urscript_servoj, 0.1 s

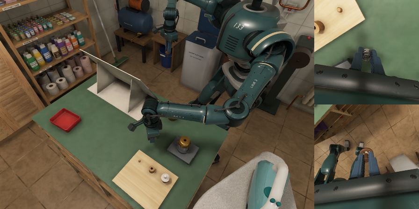R joints 102 50 -99 123 -84 87 52, 372 -176 200, 0 -1 -100, 35 -94 1, 11. L joints 69 42 -74 67 75 -85 23, 560 324 62, 0 1 -100, 0 -100 -1, 19. Torso joints 430. Base. Camera 628 775 805, -13 -65 -75, -98 19 1
servoj([1.7757, 0.8724, -1.7218, 2.1452, -1.4592, 1.5108, 0.9039]) # right
rq_move(229) # right
servoj([1.2009, 0.7303, -1.2950, 1.1620, 1.3039, -1.4906, 0.4023]) # left
rq_move(212) # left
set_torso([0.430])
set_base([0.000, 0.000, 0.0000])

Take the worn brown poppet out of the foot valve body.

servoj([1.7737, 0.8730, -1.7233, 2.1461, -1.4621, 1.5088, 0.9043]) # right
rq_move(234) # right
servoj([1.1462, 0.7081, -1.3082, 1.1136, 1.2825, -1.4141, 0.3834]) # left
rq_move(219) # left
set_torso([0.431])
set_base([0.000, 0.000, 0.0001])
